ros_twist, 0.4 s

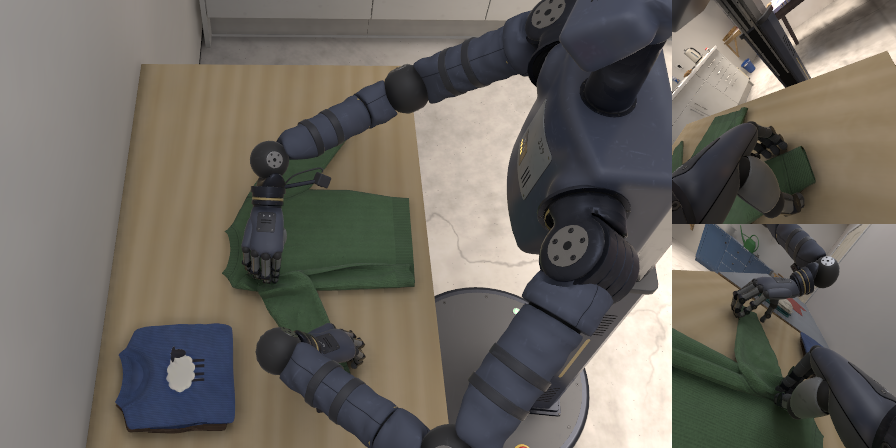R 533 73 26, -4 31 -95, -2 95 31, 0, tips 13 39 125, 17 52 126, 4 51 125, -13 47 121, -27 49 109. L 399 254 17, 0 0 -100, 78 62 0, 65, tips 15 -7 124, 21 -86 125, 4 -87 125, -12 -87 121, -27 -87 110. Base. Camera 407 781 1327, 1 -54 -84, -100 -9 4

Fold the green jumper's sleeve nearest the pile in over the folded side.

right_twist: {linear: {x: 0.000, y: 0.000, z: 0.000}, angular: {x: 0.00, y: 0.00, z: 0.00}}
right_gripper: {position: 0.000}
right_thumb: {thumb_x: 0.000, thumb_y: 0.000, thumb_z: 0.000}
right_index: {index_x: 0.000, index_y: 0.000, index_z: 0.000}
right_middle: {middle_x: 0.000, middle_y: 0.000, middle_z: 0.000}
right_ring: {ring_x: 0.000, ring_y: 0.000, ring_z: 0.000}
right_little: {little_x: 0.000, little_y: 0.000, little_z: 0.000}
left_twist: {linear: {x: 0.001, y: -0.001, z: -0.006}, angular: {x: 0.00, y: 0.00, z: 0.00}}
left_gripper: {position: 0.065}
left_thumb: {thumb_x: 0.000, thumb_y: 0.000, thumb_z: 0.000}
left_index: {index_x: 0.000, index_y: 0.000, index_z: 0.000}
left_middle: {middle_x: 0.000, middle_y: 0.000, middle_z: 0.000}
left_ring: {ring_x: 0.000, ring_y: 0.000, ring_z: 0.000}
left_little: {little_x: 0.000, little_y: 0.000, little_z: 0.000}
cmd_vel: {linear: {x: 0.000, y: 0.000}, angular: {z: 0.000}}
